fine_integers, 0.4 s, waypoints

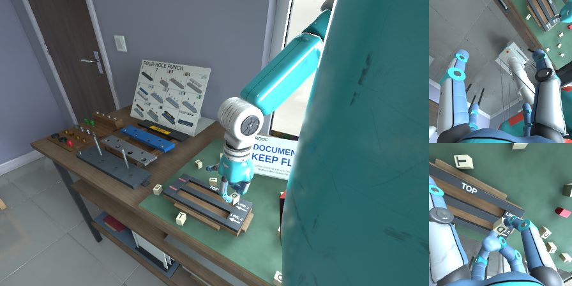R 253 -410 89, 0 -1 -100, -94 34 -1, 73, tips 0 -104 100, 16 0 125, 0 -17 79, -16 0 125. L 348 -67 477, 0 0 -100, 0 -100 0, 126, tips 0 73 123, 73 0 123, 0 -73 123, -73 0 123. Base. Head -60 32. Camera 121 -78 466, 42 -73 -53, -87 -50 0
25350,-41005,8942,18028,-25651,191,7295,0,-10372,10041,1630,0,12452,0,-1737,7925,-1618,0,12453,34802,-6680,47734,-31414,4,17,12610,0,7271,12313,7281,0,12307,0,-7279,12309,-7279,0,12308,0,0,0,-10480,5599

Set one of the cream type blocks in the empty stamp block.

26371,-42247,8928,21740,-22582,185,7257,0,-10470,9883,880,0,12144,0,-1722,7966,-877,0,12145,34776,-6676,47740,-31415,5,14,12610,0,7274,12311,7281,0,12307,0,-7281,12308,-7280,0,12308,-11,0,0,-10474,5598
